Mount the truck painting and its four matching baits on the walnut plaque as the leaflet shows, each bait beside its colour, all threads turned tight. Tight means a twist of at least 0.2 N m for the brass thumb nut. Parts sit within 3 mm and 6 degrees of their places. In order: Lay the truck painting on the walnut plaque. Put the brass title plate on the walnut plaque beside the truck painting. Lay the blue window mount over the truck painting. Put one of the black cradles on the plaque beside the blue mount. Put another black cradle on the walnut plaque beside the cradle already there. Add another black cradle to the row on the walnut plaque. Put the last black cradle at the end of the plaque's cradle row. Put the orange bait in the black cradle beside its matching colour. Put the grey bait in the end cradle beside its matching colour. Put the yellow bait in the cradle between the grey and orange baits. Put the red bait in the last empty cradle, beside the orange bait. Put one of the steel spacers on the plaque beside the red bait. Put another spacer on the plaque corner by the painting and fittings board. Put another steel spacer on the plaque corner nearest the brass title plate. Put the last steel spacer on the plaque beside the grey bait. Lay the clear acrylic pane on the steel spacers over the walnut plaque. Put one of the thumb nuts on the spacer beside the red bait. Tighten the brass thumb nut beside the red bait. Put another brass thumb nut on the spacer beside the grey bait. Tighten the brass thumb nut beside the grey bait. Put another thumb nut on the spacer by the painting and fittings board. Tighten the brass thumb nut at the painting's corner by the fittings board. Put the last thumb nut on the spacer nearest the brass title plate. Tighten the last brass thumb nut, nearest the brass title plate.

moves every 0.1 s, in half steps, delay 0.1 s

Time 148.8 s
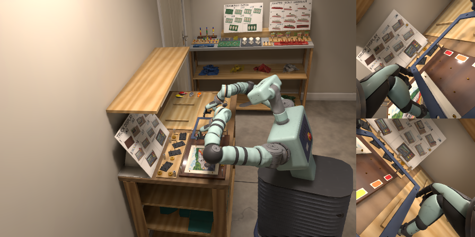C532 R520753642499600501402499521052t513494603i514580606m505537562e590733688 L508753583498600500598502480059t509508602i512411603m505464562e513718503

L506494508i506504501 B486557501
Rt505500500i505498501 Li506505502 B486554501
Li506506502 B487550501
Li506507503 B489545501
Li506508503 B490540501
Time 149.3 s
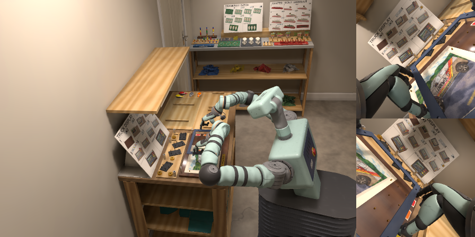C532 R514753611499600501402499521052t513494603i514580606m505537562e584733658 L502753552498600500598502481058t510509602i512414604m505464562e508718473

Li506509503 B491535501
Li506510503 B493529501
R504496495500498500500t505500500 Lt505497501 B495523501
Ri504498501 Lt503496501 B496517500
R502496494 B497510500
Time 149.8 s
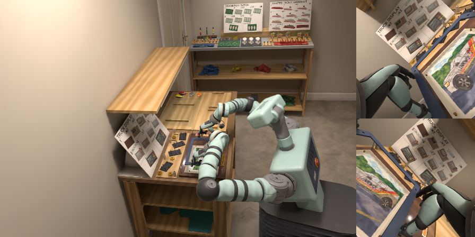C532 R511753594499600501402499520052t512493603i514580606m505537562e580733643 L499753534498600500598502481055t510509602i513419606m505464562e505718458

Ri504499500 B499504500
Ri504500500 Lt503498500i507504501
Lt507499500
Ri504501500 Li507503501
hold
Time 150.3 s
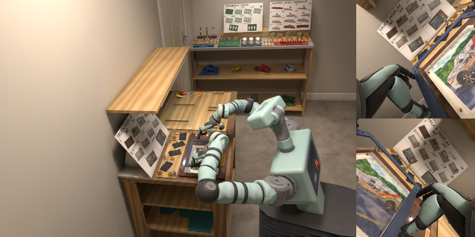C532 R510753593499600501402499520053t511493603i513580606m505537562e580733641 L499753533498600500598502482053t511507602i513420606m505464562e505718456

Rt506501500 Lt505499501i507502501
hold
Lt505499500i506502500
Ri505499501
Rt506500500
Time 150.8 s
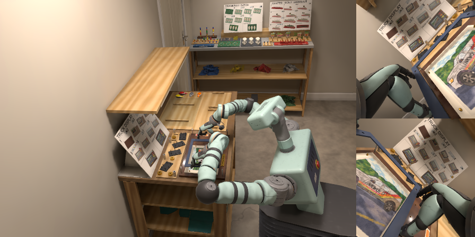C532 R510753592499600501402499520052t511494602i513581605m505537562e580733641 L499753533498600500598502482053t511506603i513419606m505464562e505717456

Ri505498501 Lt503500500i506502501
hold
Lt505499501i506503501
hold
Ri505499500 Lt507499500
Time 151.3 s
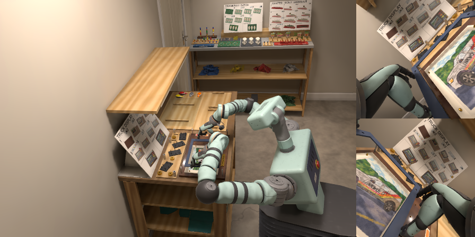C532 R510753592499600501402499520052t511494602i513580606m505537562e580733641 L499753533498600500598502482052t511506603i513419605m505464562e505717456

Lt506499500i506503501
Li505504501
Lt506499500
hold
Ri506499501 Lt505500500i505505501
Ri506498501
hold
Ri505497501
Li505505502
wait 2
Li505505501
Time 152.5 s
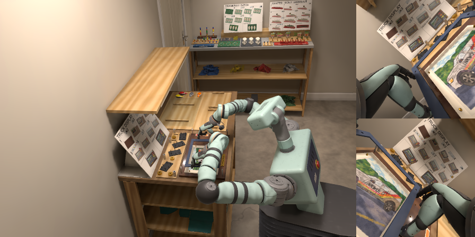C532 R510753592499600501402499520052t511493602i513579606m505537562e580733641 L499753533498600500598502481052t512507602i513421606m505464562e505718456

hold
Li505503501
Ri506497501
Li505502501
Li505502500
hold
Li505501500
Ri505498501
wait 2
Li505502501
Li505503501
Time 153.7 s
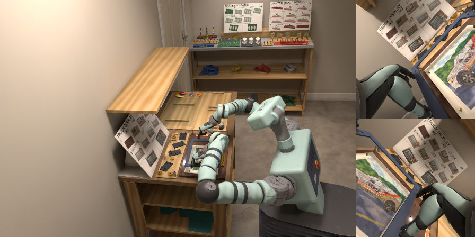C532 R510753592499600501402499520052t511493602i513579606m505537562e580733641 L499753533498600500598502481052t511506602i513420606m505464562e505718456

Ri505498500
Ri505499500
hold
Li505503501
hold
hold
Ri505498501 Li505504501
hold
hold
Ri505497501
hold
hold
Ri505498501
Li506504501
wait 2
R502498492i505499500 L505496505
R502502494 L504500507
R501504496 L504502507
R501504496 L504502507
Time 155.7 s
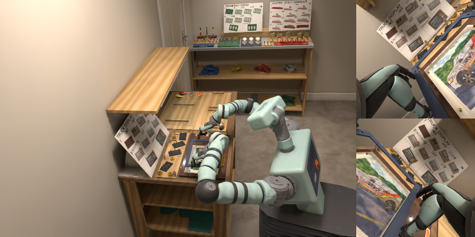C532 R510754593499600501402499520052t511493602i513579606m505537562e580734642 L499754533498600500598502481052t512507603i514420606m505464562e505718457

R502504494 L504502509i505504501
R502504494 L504504509
R501504496498498501500 L504506507
R501506496i505498501 L504506509
R501508496 L503506511
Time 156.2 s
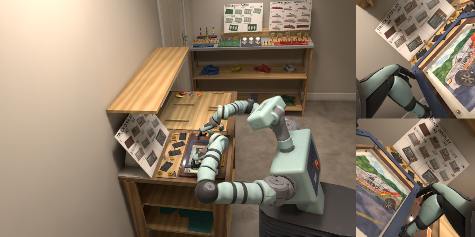C532 R510756594498600500402498520052t511493602i514580606m505537562e581736643 L498756535498600500598502481052t512507603i514421606m505464562e504719458

R501508496 L504508509i504504501
R501508496499498502500i504497501 L504508509499504502500
R501506496 L504506509
R501506496i504498501 L504506509
R501506496 L502506509t505499501
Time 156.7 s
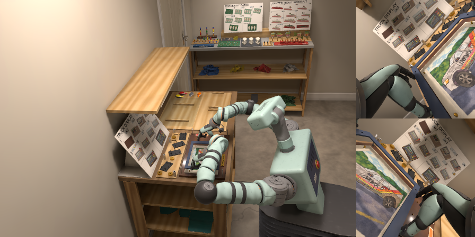C532 R510759596497600501402497520052t511493602i513579606m505537562e582738643 L498759536497600499598503480052t512507603i513421606m505464562e503721459

R501506496 L502506509
R501506496 L504506509
R502506494i504499500 L504504509
R502506494 L504502507i504503501
R502504494i504500500 L504502507t504499500
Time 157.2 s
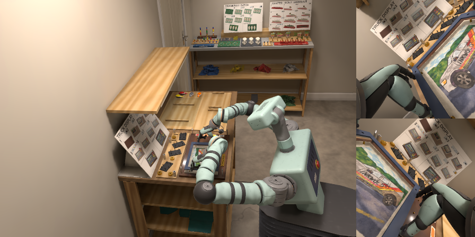C532 R510762597497600501402497520052t511493602i513579606m505537562e583740644 L498762537497600499598503480052t512507603i513421606m505464562e502722460

R501504496499500502500 L504504507501502502500i504503501
R501504496 L502504507
R502502494 L504502509t505499500i504503501
R502502494 L504502507
R502502494i504499501 L505502505t506499500i504503501
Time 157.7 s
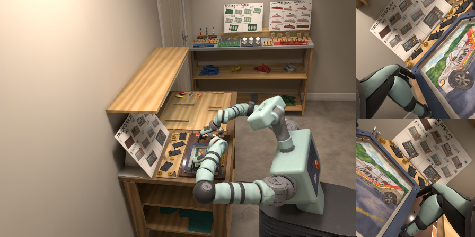C532 R510764597497600501402497521052t511493602i513580606m505537562e584741644 L497763538496600500598504480052t512506603i513420606m505464562e502723461

R502500494 L504500507i504502501
R502500494i504498501 L502500507
R500500494 L502500507
R500500492i504499500 L505500505i505502500
R502500492 L505500505i505501500
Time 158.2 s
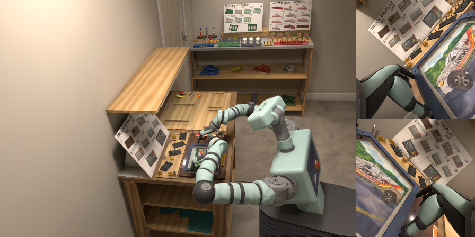C532 R509765598497600501402497521052t511494602i513580606m505537562e584742645 L497765539496600500598504480052t512506603i513419606m505464562e502724462

Li505500500
hold
hold
hold
Li504502501
Ri504498501 Lt505500500
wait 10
Li505501500
hold
hold
Ri504499500
Li504502501
hold
Ri504499501 Li504503501
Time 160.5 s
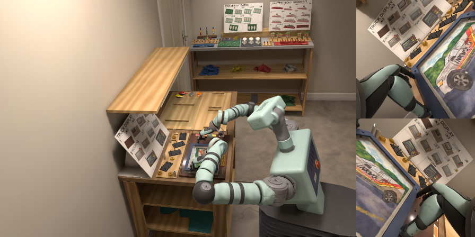C532 R509765598497600501402497521052t511494602i513580606m505537562e584742645 L497765539496600500598504480052t511506603i513419605m505464562e502724462

hold
Ri504498501 Li504503501
Li504503501
Li504504501
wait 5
L507498504
R502498492 L507500504502502501500
R503502490i504499500 L507500504
R503504490 L505502504
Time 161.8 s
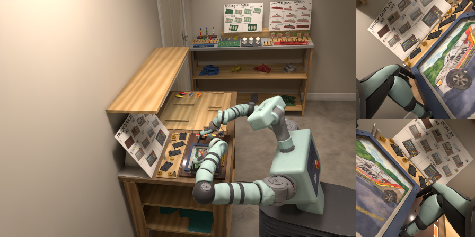C532 R510766598497600501402497521052t511494602i513579606m505537562e584743645 L497765539496600500598504480052t512506603i513420606m505464562e502725462

R502504492 L505504505i505504501
R500502492i504499501 L505502505
L505500504
Ri504498501
hold
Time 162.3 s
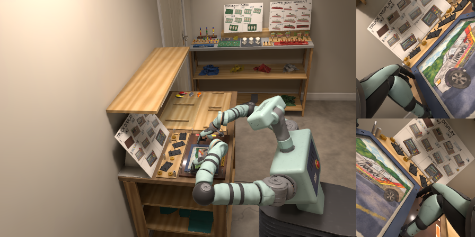C532 R509767598497600501402497521052t511494602i513580606m505537562e584743645 L497767539496600500598504480052t512506603i513420606m505464562e501725462

Li505505501
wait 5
Ri504499500
Li505505501
hold
hold
R502496492i504498501
hold
hold
Lt506500500
Ri505497501
hold
hold
hold
hold
Ri504498501
hold
hold
hold
R504496501 L503496497
R506494508i505498500 L501494488
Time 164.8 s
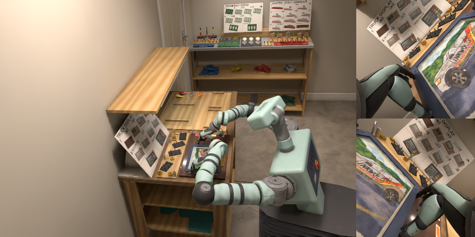C532 R510767598497600501402497521052t511493602i513579606m505537562e585743645 L497767538496600500598504480052t512506603i514421606m505464562e502726461

R505482512i503499500 L502482486t504499500i503505501
R505472512t503500500i502500500 L502470486t502499500i502503501
R506470508t498497501i498507499 L501470490t497502501i497492499
R503472505t497497501i496510498 L500474494t496503501i495487498
R501482502i496509498 L501482496i495487497
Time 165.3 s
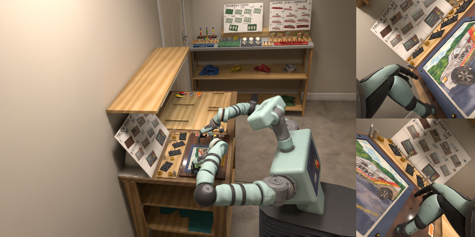C532 R511762601497600500402497520055t516492603i517582606m505537562e586740646 L497762535496600500598504479052t516507603i517421607m505464562e503723458

Rt498499500i497505498 Lt498502500
Rt499499500
hold
hold
hold
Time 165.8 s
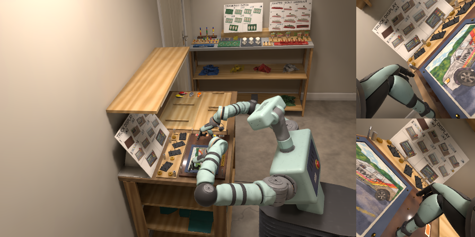C532 R510761601497600500402497520059t513489603i513586605m505537562e586740646 L497760535496600500598504479060t513510603i513411604m505464562e503722457

Re500494500
Re508468502
Re514448502
Re516444501
Re514442496
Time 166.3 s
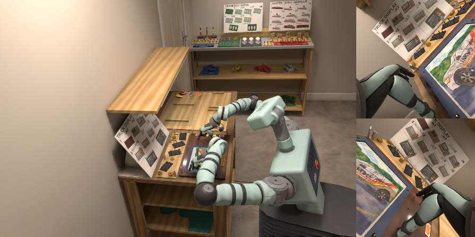C532 R510761601497600501402497520059t513489603i513586605m505537562e589729646 L497760535496600500598504479060t513510603i513411604m505464562e503722457

Re510448493
Re508462494
hold
hold
hold
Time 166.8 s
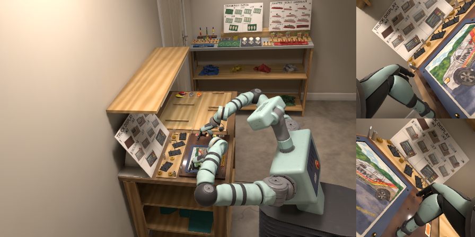C532 R510761601497600500402497520059t513489603i513586605m505537562e592721645 L497761535496600500598504479060t513510603i513411604m505464562e503722457

hold
R489486495t500502500i500498500
R474478490500502500500t500507501i500495500
R452482484500506500500t500509501i500496500
R433488481500508500500t500508501i500499499
R417492477500508500500i500502498
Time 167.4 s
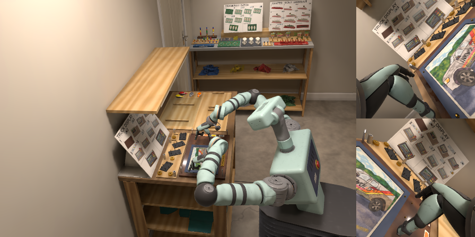C532 R502758599497600500403497523048t513497604i513578607m505537562e582720640 L497760535496600500598504479060t513510603i513411604m505464562e503722457

R410496472500510500500i500503498
R410500472500510500500i500505499
R415500476502510501500t500511500i500494501m500500499
R427502479502508501500t500501500i500498500m499500500
R439504481499508502500t500509501i500489501m500500499
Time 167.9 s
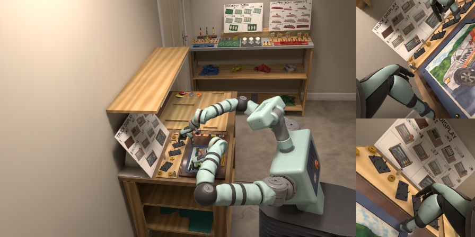C532 R478758593500600500405500532041t513504605i513578607m505537562e563722622 L497761535496600500598504479060t513510603i513411604m505464562e503722457

R451506484499506502500t500495500i500504499m500500501
R460508489501504502500i500503499
R473512492501504502500i500504499
R485512496
R494506498
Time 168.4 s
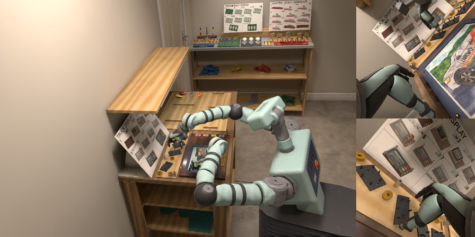C532 R466761589501600500407500536044t513501605i513578606m505537563e556725611 L497761535496600500598504479060t513510603i513411604m505464562e503722457

hold
R504498501
hold
hold
R504512501500502500500
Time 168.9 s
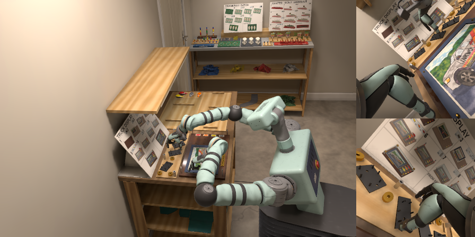C532 R465762589500600500407500536045t513500605i513578606m505537563e556726611 L497760535496600500598504479060t513510603i513411604m505464562e503722457

R503526503500504500500
R503526503
R504520501
hold
R504500499
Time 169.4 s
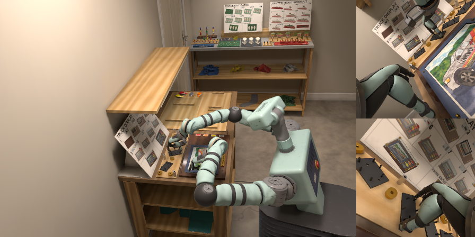C532 R465768589500600500408500538045t513500605i513578606m505537563e555729612 L497761535496600500598504479060t513510603i513411604m505464562e503722457

hold
hold
hold
R502496499498502499500
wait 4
R504498501
hold
hold
R504496501
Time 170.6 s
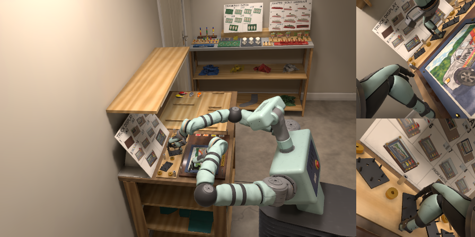C532 R465768589500600500408500539045t513500605i513578606m505537563e555729611 L497761535496600500598504479060t513510603i513411604m505464562e503722457

hold
hold
R504496501499498502500
hold
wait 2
R502496499502498499500
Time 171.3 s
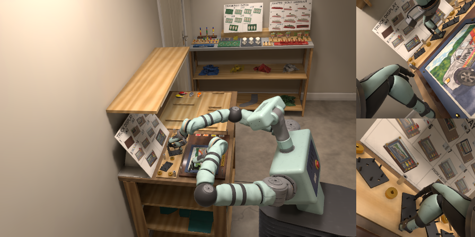C532 R465768590500600499408500538045t513500605i513578606m505537563e556729612 L497760535496600500598504479060t513510603i513411604m505464562e503722457

hold
hold
R502496501
hold
hold
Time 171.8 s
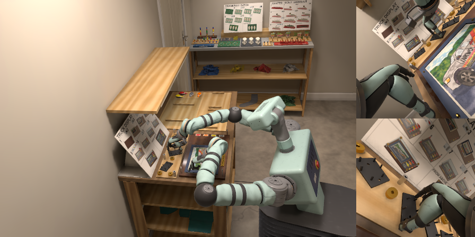C532 R465768589500600500407500537045t513500605i513578606m505537563e555729611 L497760535496600500598504479060t513510603i513411604m505464562e503722457

Rt500501500i500499500
Rt500503500i500496500
hold
Rt500503500i500496500
Rt500503500i500496500
hold
Rt500503500
hold
Rt499500500m500500499
Rt500501500i500496500m500500498
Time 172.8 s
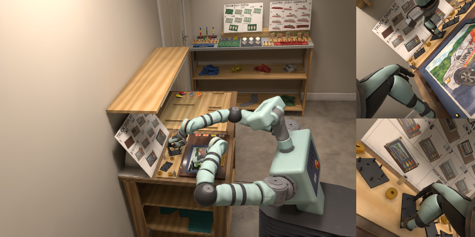C532 R465768589500600500407500537037t513505605i513572606m505537563e555729611 L497760535496600500598504479060t513510603i513411604m505464562e503722457

Rm500500497
Rt500503500
Rt500504500m500500497
hold
Ri500497500m500500498
R504494499
R508482500500498500500
R518470503500494500500
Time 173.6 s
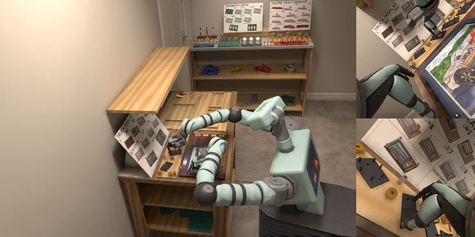C532 R465768589500600501407500537036t513505605i513571606m505537558e555728612 L497761535496600500598504479060t513510603i513411604m505464562e503722457

R539464509500482500500e525482538
R562462516500470500500
R586470520500460500500
R601482524498454499500
R607486526499450498500
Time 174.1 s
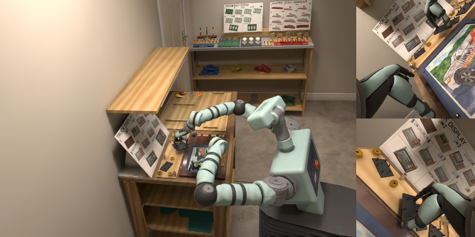C532 R480760593499600501401499512036t513505605i513571606m505537558e570725631 L497760535496600501598504479060t513510603i513411604m505464562e503722457

R607490526499448498500
R607490524499448498500
R608490522499448496500
R606490524499450496500
R599492524499452498500
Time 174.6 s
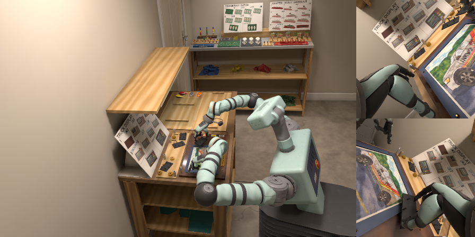C532 R510757600499600501407499464036t513505605i513571606m505537558e595728649 L497760535496600501598504479060t513510603i513411604m505464562e503722457

R588498519499456498500
R577504515499462498500
R561512513501470496500
R545520509501478496500
R527522506499486498500
